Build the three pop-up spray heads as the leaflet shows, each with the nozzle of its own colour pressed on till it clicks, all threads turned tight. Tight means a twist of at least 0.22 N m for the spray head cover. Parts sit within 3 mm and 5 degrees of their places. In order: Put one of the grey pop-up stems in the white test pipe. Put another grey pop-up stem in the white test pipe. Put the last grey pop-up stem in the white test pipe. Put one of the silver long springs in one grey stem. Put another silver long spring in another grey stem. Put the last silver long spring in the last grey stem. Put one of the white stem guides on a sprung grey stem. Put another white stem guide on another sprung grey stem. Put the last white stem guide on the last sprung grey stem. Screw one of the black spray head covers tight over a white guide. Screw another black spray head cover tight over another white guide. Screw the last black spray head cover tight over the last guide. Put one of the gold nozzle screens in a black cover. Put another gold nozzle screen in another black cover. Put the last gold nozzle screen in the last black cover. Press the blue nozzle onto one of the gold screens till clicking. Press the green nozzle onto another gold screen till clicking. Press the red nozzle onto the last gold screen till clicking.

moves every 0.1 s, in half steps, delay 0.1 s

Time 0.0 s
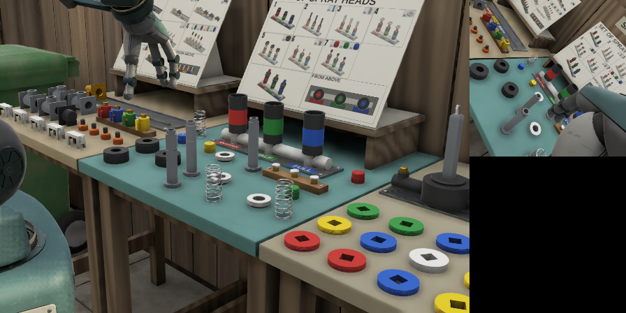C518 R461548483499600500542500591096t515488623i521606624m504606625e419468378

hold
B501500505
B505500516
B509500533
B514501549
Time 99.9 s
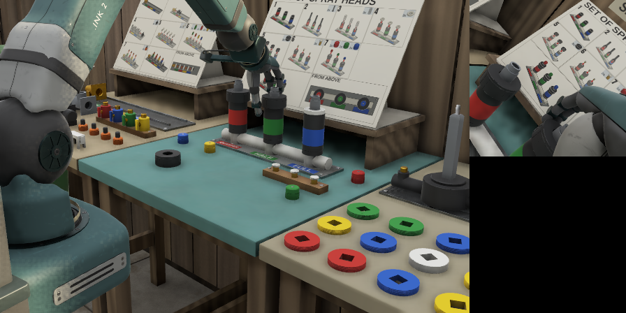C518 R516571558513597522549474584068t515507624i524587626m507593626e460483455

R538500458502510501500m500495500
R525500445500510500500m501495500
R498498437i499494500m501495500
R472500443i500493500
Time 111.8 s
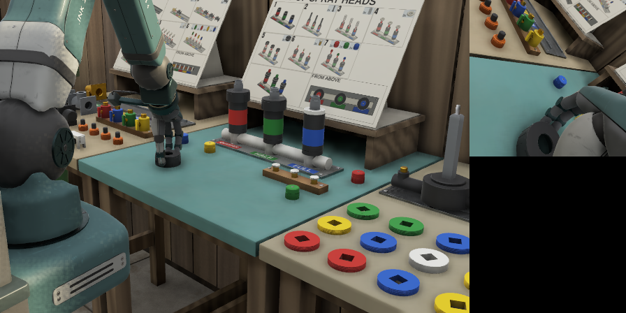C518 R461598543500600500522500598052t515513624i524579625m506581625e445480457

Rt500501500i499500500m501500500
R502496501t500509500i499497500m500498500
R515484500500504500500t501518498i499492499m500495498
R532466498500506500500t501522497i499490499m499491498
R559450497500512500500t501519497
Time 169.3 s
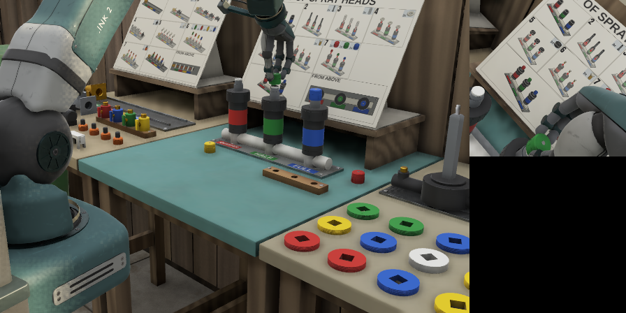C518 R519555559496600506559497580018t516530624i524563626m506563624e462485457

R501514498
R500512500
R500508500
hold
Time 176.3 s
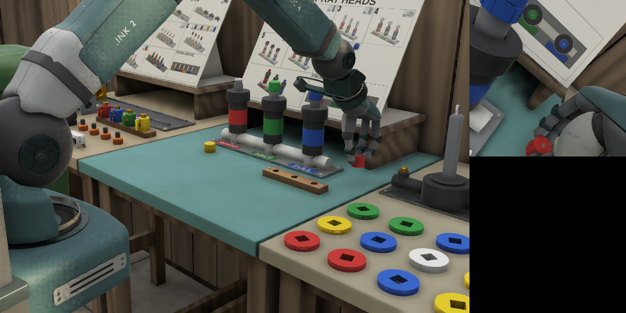C518 R560586519500600500577500564019t514527624i525559626m506562625e481492449

R473394526500494500500m500494498
R466398535500492500500
R459402539500490500500
R453408546500488500500t503513497
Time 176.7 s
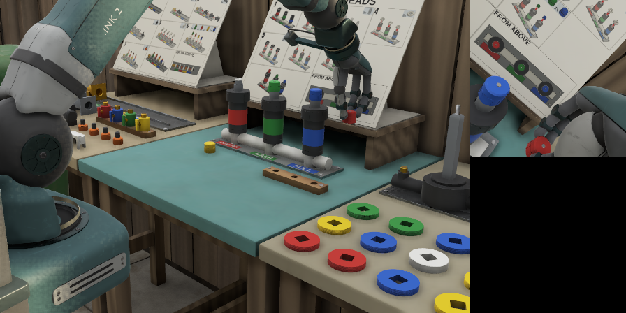C518 R554565525500600500574500567019t514526624i524559626m507561625e474485446

R447414552499488502500
R442422557499486502500
R436430562500486500500i499492497
R433436565500484500500
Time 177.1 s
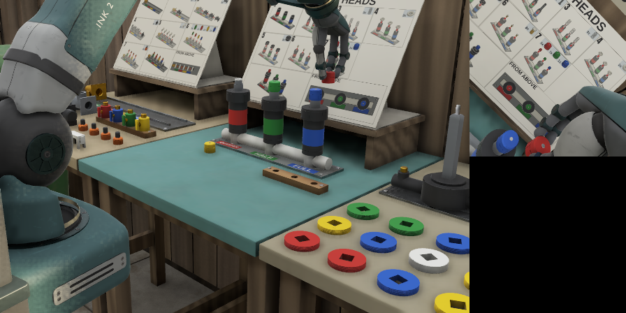C518 R543548536500600500567500574019t515526624i524559626m507561625e468482447

R430442570500484500500
R427452574500482500500
R422460575500482500500
R420470576500482500500
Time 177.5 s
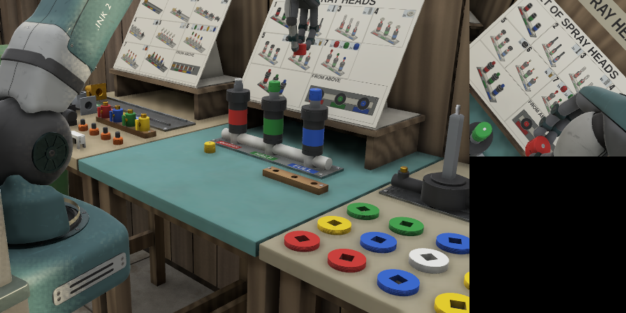C518 R530536550500600500558500582018t515526624i525558626m507561625e465483451

R418480578500484500500t502514496m499494497
R417496580500484500500
R417512580500484500500t502515496
R422534575500484500500t502516496i498492497
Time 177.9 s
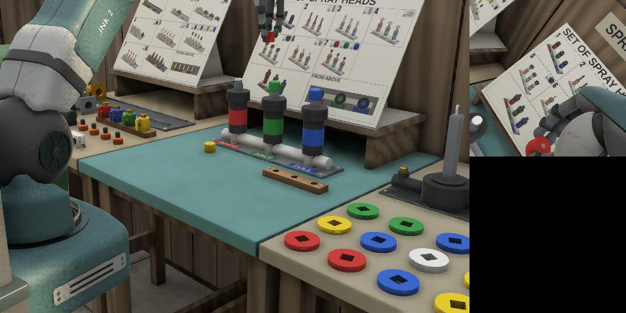C518 R514533566500600500547500588018t515526624i525558626m506561625e462487460

R431554567500486500500
R447574552502490501500i498491497
R462584535502492501500
R476574519
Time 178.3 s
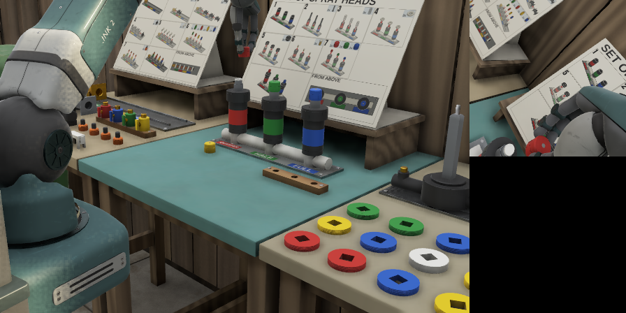C518 R501546578500600500539500592018t515527624i525559626m506561625e459494468

R490556508
R498530501
hold
hold
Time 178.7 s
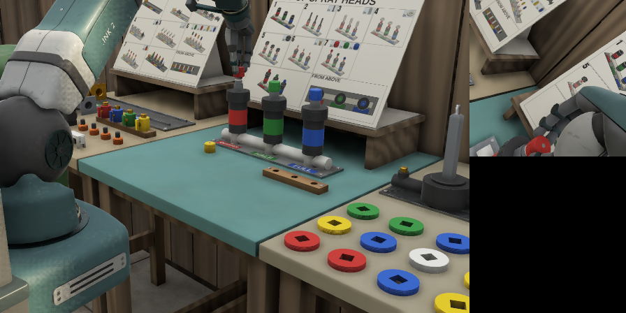C518 R499555580500600500538500593018t515527624i525559626m506561625e459496470

R500498500
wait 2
R500500500502502501500
R500502500501504502500
R500502500501504502500
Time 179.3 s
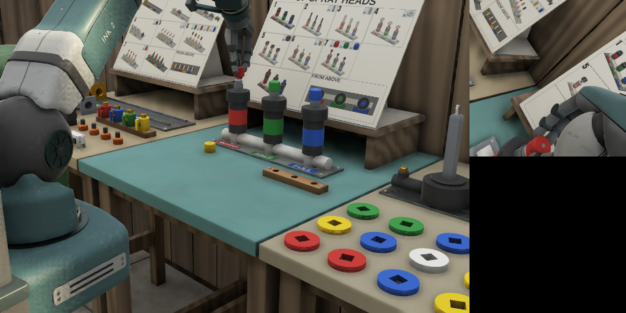C518 R499555580500600500538500592018t515527624i525559626m506561625e459495470

R502502501501504502500
hold
R500500500501502502500
R499502502501502502500
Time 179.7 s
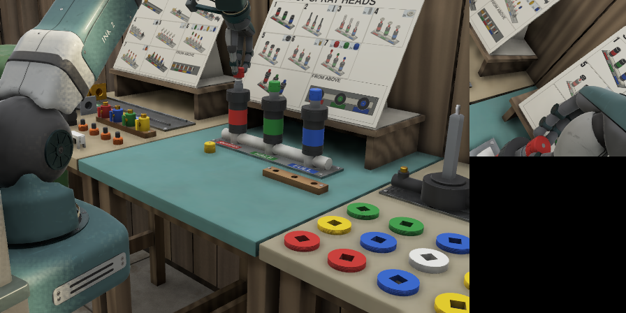C518 R499556580498600501541499591018t515527624i525559626m506561625e459495470

R500502500501504502500
R500506500
R500510500
R500514500
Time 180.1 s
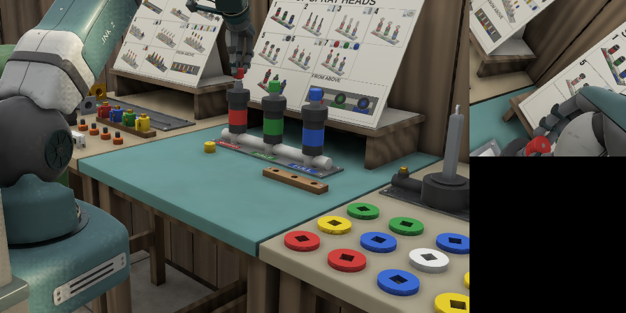C518 R499556581497600502543499590018t515527624i525559626m506561625e459495470

R500510500
hold
hold
Rt503521494i497489496m500492497
R500504500t504534486i496482492m499485493
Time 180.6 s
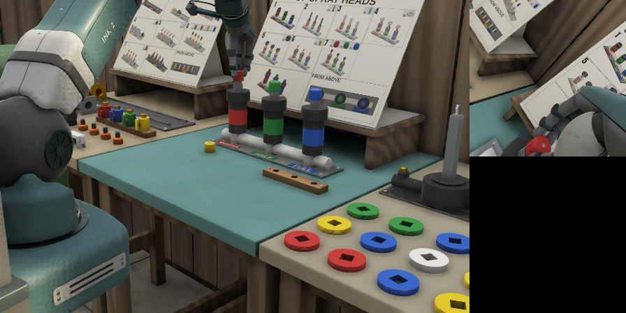C518 R499558581497600502543499590018t515527624i525559626m506561625e459496470

R500508500t506543479i495477489m499481490
R501512498m499480490
R501514498500500500500t506543478i494476488m498479489
R501518498m497479489
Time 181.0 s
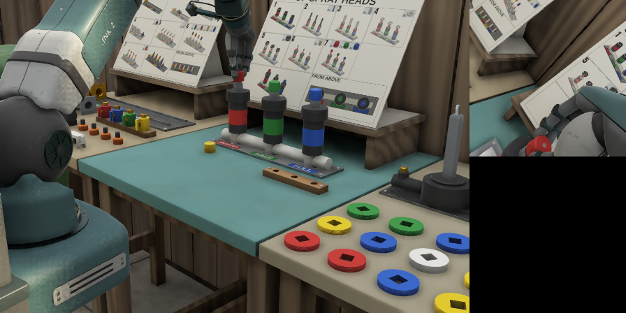C518 R499558581497600503543499590017t515528624i522559626m508561625e459496470

R501526498
R499532498
R499536498
R501540498
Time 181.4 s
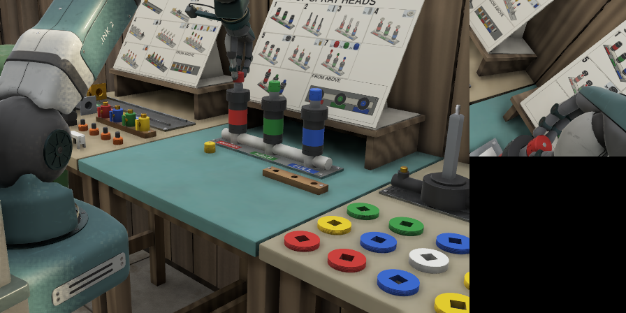C518 R499559580497600504543498590016t515528624i525557625m507561625e459495470

R501542498
R501544498
R501538498
R501536498
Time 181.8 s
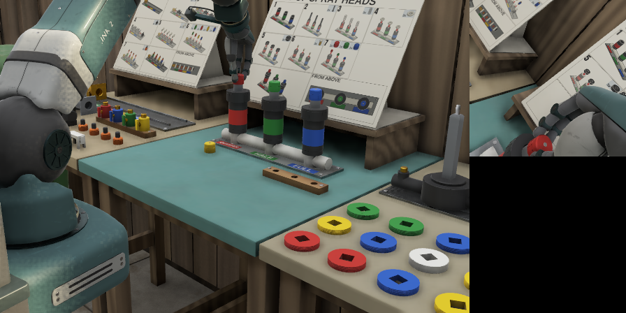C518 R499560580498600504543497590016t514529624i525558625m507561625e458495470

R500526500
R502516501
R501508502
R501502502
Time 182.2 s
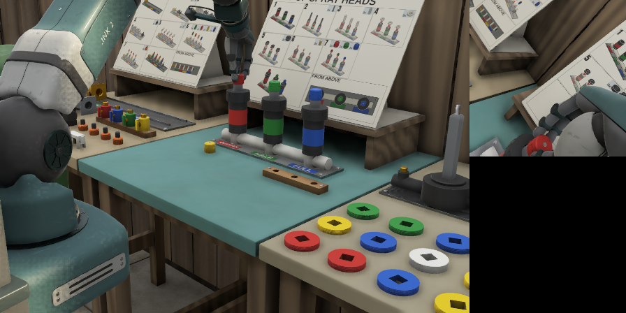C518 R499560580497600503543498590016t514529624i525557625m507561625e459495470

hold
hold
hold
Rt507542480i494478490
